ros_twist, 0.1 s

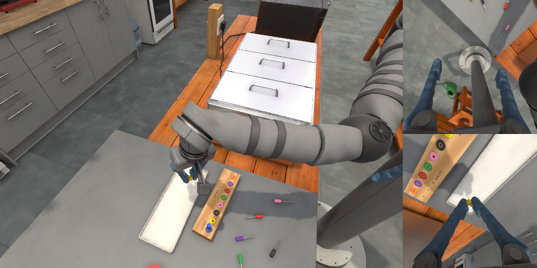R 664 -362 73, 1 -19 -98, 99 -14 3, 8. L 416 0 237, 0 0 -100, -38 -93 0, 124. Camera 804 -82 607, -36 -56 -75, -84 54 0

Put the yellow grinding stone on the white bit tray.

right_twist: {linear: {x: 0.001, y: -0.014, z: -0.017}, angular: {x: -0.04, y: 0.04, z: 0.01}}
right_gripper: {position: 0.000}
left_twist: {linear: {x: 0.000, y: 0.000, z: 0.000}, angular: {x: 0.00, y: 0.00, z: 0.00}}
left_gripper: {position: 0.124}
